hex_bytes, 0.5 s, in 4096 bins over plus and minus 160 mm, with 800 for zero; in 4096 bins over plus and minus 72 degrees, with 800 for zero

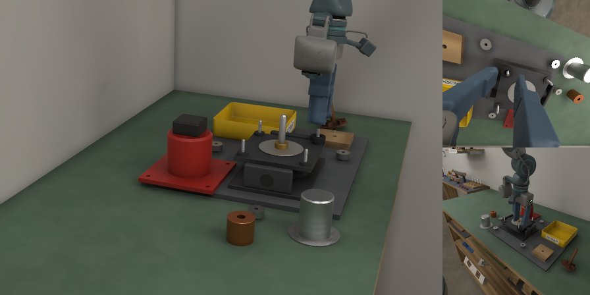R 186 373 1136, -4 99 -13, -32 -14 -94, 36. Camera 488, 1 36 93, 100 -4 0

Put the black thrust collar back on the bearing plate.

80C7E98877FD7FE8009A4
